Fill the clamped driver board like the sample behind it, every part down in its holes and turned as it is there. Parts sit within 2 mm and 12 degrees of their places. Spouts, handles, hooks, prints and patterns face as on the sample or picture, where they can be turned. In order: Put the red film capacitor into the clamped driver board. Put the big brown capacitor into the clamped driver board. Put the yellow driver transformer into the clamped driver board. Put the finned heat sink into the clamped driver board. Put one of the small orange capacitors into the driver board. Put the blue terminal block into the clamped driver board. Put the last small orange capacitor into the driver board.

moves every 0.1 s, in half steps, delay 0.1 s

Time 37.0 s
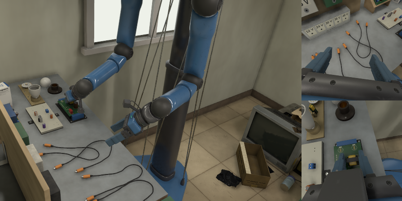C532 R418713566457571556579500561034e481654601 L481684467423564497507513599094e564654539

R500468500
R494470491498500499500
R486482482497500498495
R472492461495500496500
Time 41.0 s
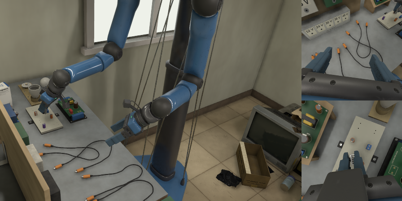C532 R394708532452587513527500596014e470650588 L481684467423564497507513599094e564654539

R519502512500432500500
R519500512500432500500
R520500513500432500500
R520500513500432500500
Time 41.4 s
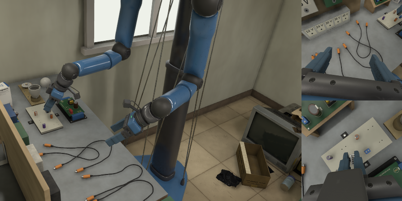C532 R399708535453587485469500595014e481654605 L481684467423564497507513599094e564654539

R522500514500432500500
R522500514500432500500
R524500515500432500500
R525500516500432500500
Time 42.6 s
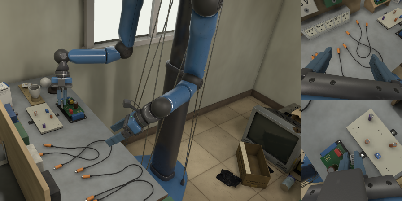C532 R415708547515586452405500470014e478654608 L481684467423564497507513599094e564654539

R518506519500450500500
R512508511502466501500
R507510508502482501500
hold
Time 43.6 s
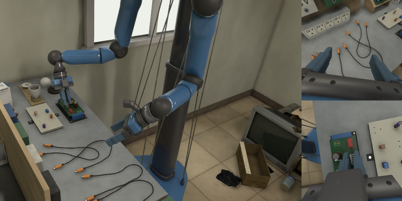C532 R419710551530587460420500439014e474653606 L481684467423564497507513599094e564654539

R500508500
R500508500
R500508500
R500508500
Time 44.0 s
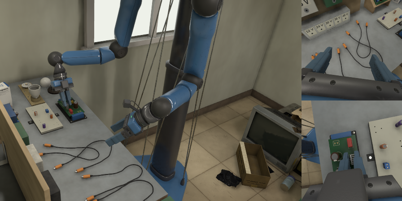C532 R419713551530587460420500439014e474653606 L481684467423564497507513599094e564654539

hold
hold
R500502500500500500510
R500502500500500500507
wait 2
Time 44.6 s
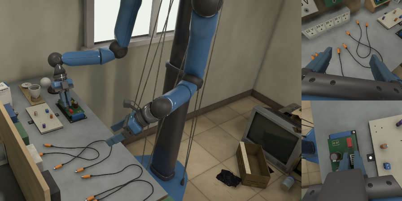C532 R419713551530587460420500439014e474653606 L481684467423564497507513599094e564654539

hold
hold
R500498500500500500506
R502494501
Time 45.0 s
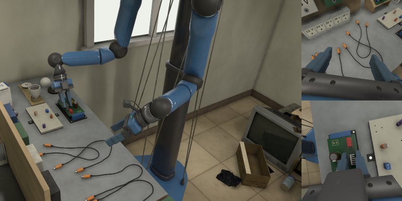C532 R419714551530587460420500439021e474653606 L481684467423564497507513599094e564654539

R502488501
R500478500
R497472498
R492474491497506498500
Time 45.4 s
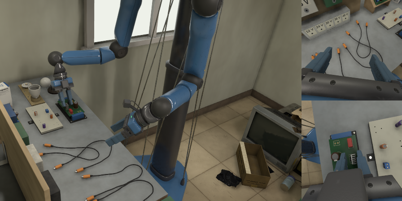C532 R419711551530587460420500440027e474653606 L481684467423564497507513599094e564654539

R484480481494516495500
R473490467489528492500
R461500453483540490500
R452510444479546492500
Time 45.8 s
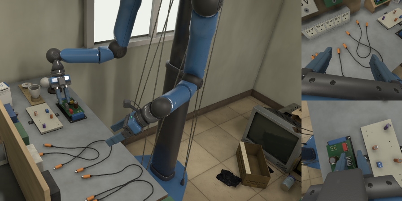C532 R414707545527582450412500453027e471653605 L481684467423564497507513599094e564654539

R451518443478546493500
R459528454481538496500
R471536468487528498500
R486534482493516500500
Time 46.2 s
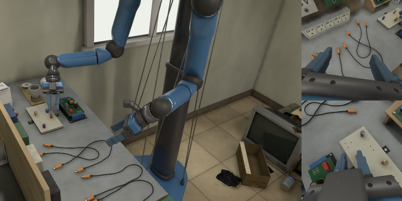C532 R404712534513573432402500482027e469652604 L481684467423564497507513599094e564654539

R495530494497506500500
R498520499
R500510500
hold
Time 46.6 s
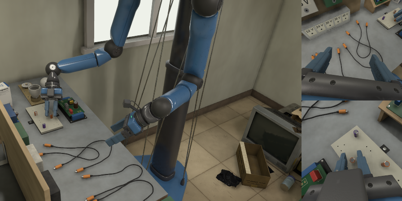C532 R403717532510571430401500487027e468652603 L481684467423564497507513599094e564654539

hold
R502500501
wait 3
R500500500500500500482
hold
hold
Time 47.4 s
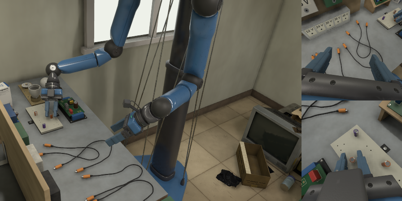C532 R403718532509571430401500487027e468652603 L481684467423564497507513599094e564654539

hold
hold
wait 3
R500492500
R500484503500502500500
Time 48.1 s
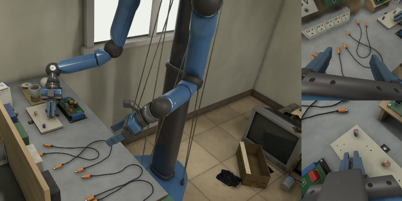C532 R403718532509571430401500487012e468652603 L481684467423564497507513599094e564654539

R501474506499510502500
R500466513500520500500
R500472523500534500500
R500484533500550500500
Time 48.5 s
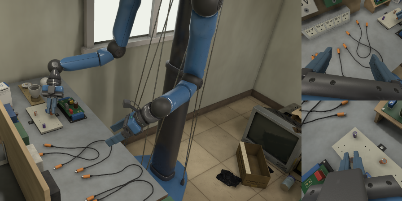C532 R403712534501571430400500498012e476654607 L481684467423564497507513599094e564654539

R501492538497560500500
R502498544499566502500
R501502548500568500500
R501500548500568500500
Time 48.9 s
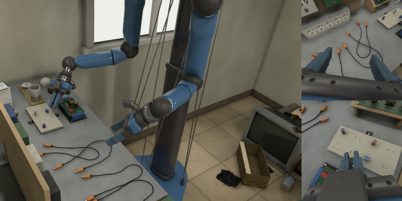C532 R403710542473571435407500538012e491654613 L481684467423564497507513599094e564654539

R502500547500564500500
R503500545500558500500
R502500544500556500500
R503500542500556500500
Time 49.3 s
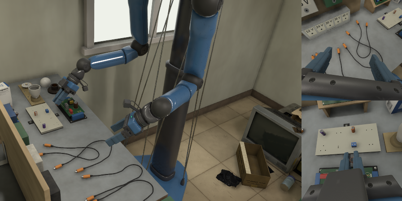C532 R404710553446571455435500576012e502653621 L481684467423564497507513599094e564654539

R505500544500554500500
R505500544500552500500
R504500538499548502500
R502502527499534502500
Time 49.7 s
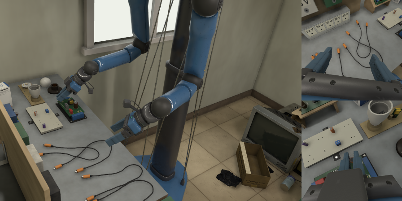C532 R405710562433571479471500596012e503652626 L481684467423564497507513599094e564654539

R502504514500518500500
R501502506
R500500503500502500500
hold
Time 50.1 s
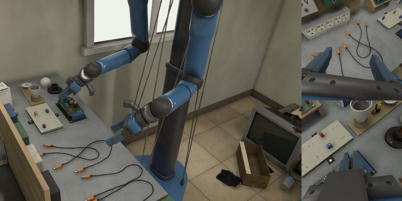C532 R405711566430571491487500599012e502652626 L481684467423564497507513599094e564654539

R500500500
hold
R500504500
R500508500
R500510500
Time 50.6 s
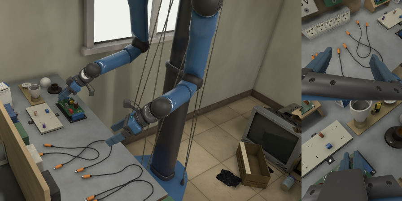C532 R405711566430571491487500599012e502652626 L481684467423564497507513599094e564654539

R500510500
R500508500
R500506500
R500504500
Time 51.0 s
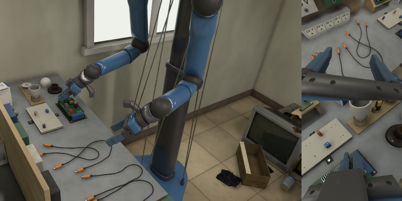C532 R405714566430571491487500599012e501652626 L481684467423564497507513599094e564654539

hold
hold
R500502500501500498507
hold
R500502500500500500500
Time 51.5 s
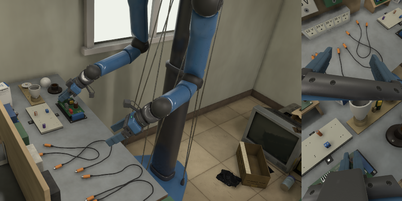C532 R405714566430571491487500599013e501652626 L481684467423564497507513599094e564654539

hold
R502498501500500500511
R502492501
R500484500
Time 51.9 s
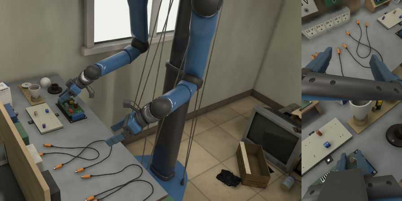C532 R405714566430571491487500599030e501652626 L481684467423564497507513599094e564654539

R500474500
R498468499500498500500
R492476487501492496500
R485490474502482491500
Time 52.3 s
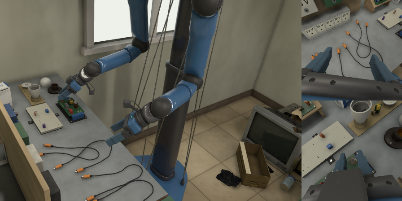C532 R405708566430571490486500599030e502652626 L481684467423564497507513599094e564654539

R472502451505468484500
R461512435507456478500
R457522427508450476500
R461532433510452480500
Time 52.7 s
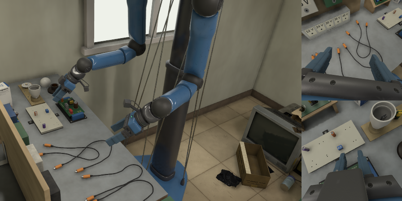C532 R398710554445580476460500592030e491654615 L481684467423564497507513599094e564654539

R473538452508464486500
R485536474506478489500
R494524488504490495500
R500512497
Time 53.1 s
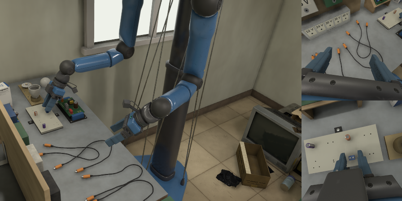C532 R393717545460587470440500580030e481654607 L481684467423564497507513599094e564654539

hold
hold
hold
R500500500500500500481
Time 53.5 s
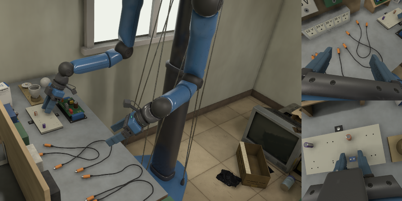C532 R393719545460587470440500580030e481654607 L481684467423564497507513599094e564654539

hold
hold
hold
hold
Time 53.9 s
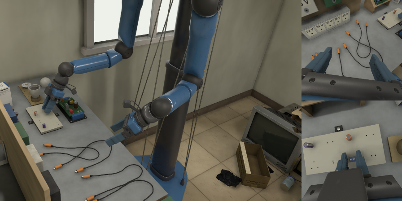C532 R393719545460587470439500580015e481654607 L481684467423564497507513599094e564654539

hold
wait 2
R500494500
R500486500
R503470502500504500500
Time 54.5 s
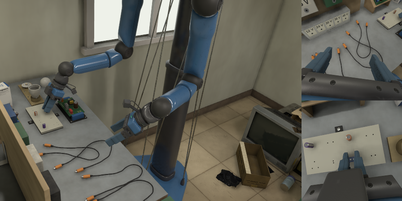C532 R393717544460587470440500580015e481654607 L481684467423564497507513599094e564654539

R509456502500512500500
R520450503500526500500
R532450504500538500500
R541464506500550500500
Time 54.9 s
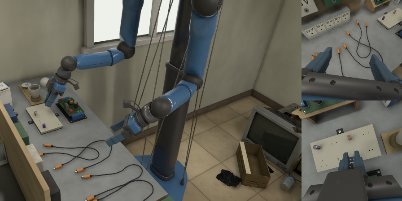C532 R396708545456587476452500588015e484654609 L481684467423564497507513599094e564654539

R548482506500560500500
R551492506500562500500
R551498509500562500500
R553502510500564500500
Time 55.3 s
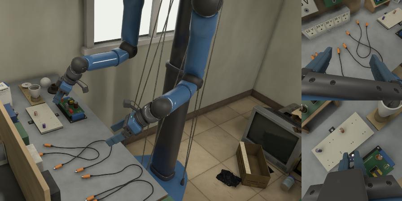C532 R408704547450586500500500600015e486654611 L481684467423564497507513599094e564654539

R554502508498564499500
R555500507498564499500
R556502505500562500500
R558510506501562498500
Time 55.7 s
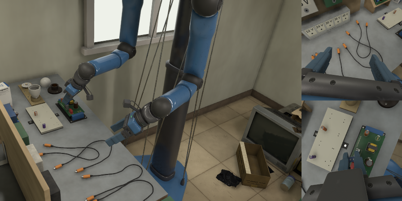C532 R421705549455586523546500589015e484654606 L481684467423564497507513599094e564654539

R555516507500560497500
R546526505498550499500
R535532504500538500500
R522524501500524500500
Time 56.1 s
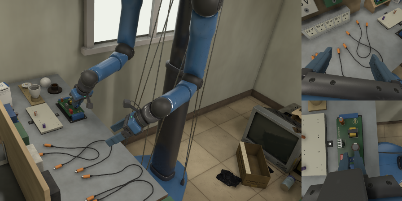C532 R430709550466586537574500567015e482654601 L481684467423564497507513599094e564654539

R510514500498512499500
R504506501
hold
hold
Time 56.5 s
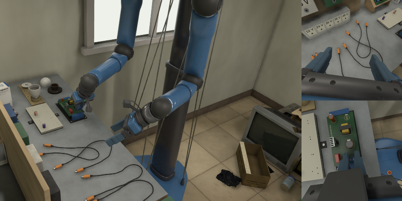C532 R433712550470587540580500561015e482654600 L481684467423564497507513599094e564654539

hold
R500504500
R500508500
R500508500
R500508500
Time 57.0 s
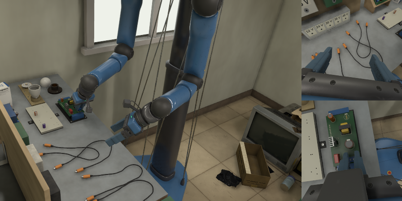C532 R433713550470587540580500561015e482654599 L481684467423564497507513599094e564654539

R500508500
R500508500
hold
hold
